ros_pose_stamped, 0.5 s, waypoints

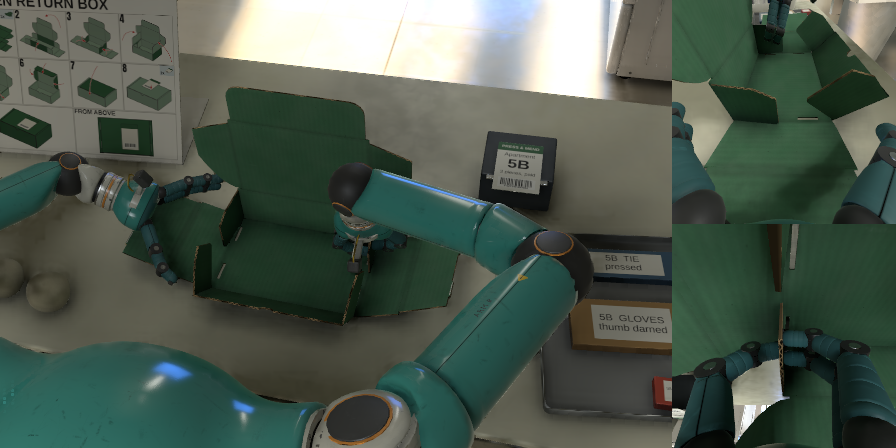R 580 -112 38, 35 1 -94, -8 100 -2, 0, tips 0 -10 128, 12 6 131, -12 5 130. L 543 165 53, 2 -91 -41, -100 2 -8, 126, tips 0 102 126, 12 -102 129, -12 -102 129. Base. Camera -245 -333 1061, 63 21 -75, 25 -97 -6
right_pose: {position: {x: 0.5801, y: -0.1119, z: 0.0378}, orientation: {x: -0.039, y: 0.983, z: -0.004, w: 0.178}}
right_gripper: {position: 0.0000}
right_thumb: {thumb_x: 0.0000, thumb_y: -0.0095, thumb_z: 0.1284}
right_index: {index_x: 0.0115, index_y: 0.0056, index_z: 0.1308}
right_middle: {middle_x: -0.0115, middle_y: 0.0052, middle_z: 0.1301}
left_pose: {position: {x: 0.5430, y: 0.1652, z: 0.0531}, orientation: {x: 0.572, y: -0.615, z: 0.405, w: 0.362}}
left_gripper: {position: 0.1261}
left_thumb: {thumb_x: 0.0000, thumb_y: 0.1015, thumb_z: 0.1259}
left_index: {index_x: 0.0115, index_y: -0.1016, index_z: 0.1290}
left_middle: {middle_x: -0.0115, middle_y: -0.1016, middle_z: 0.1291}
base: {forward: 0.0000, left: 0.0000, turn_left: 0.000}

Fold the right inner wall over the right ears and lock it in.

right_pose: {position: {x: 0.5784, y: -0.1106, z: 0.0300}, orientation: {x: -0.043, y: 0.984, z: -0.005, w: 0.170}}
right_thumb: {thumb_x: 0.0000, thumb_y: 0.0060, thumb_z: 0.1199}
right_index: {index_x: 0.0115, index_y: -0.0127, index_z: 0.1134}
right_middle: {middle_x: -0.0115, middle_y: -0.0048, middle_z: 0.1260}
left_pose: {position: {x: 0.5429, y: 0.1296, z: 0.0218}, orientation: {x: 0.572, y: -0.617, z: 0.409, w: 0.354}}
left_thumb: {thumb_x: 0.0000, thumb_y: 0.1015, thumb_z: 0.1257}
left_index: {index_x: 0.0115, index_y: -0.1023, index_z: 0.1288}
left_middle: {middle_x: -0.0115, middle_y: -0.1024, middle_z: 0.1289}
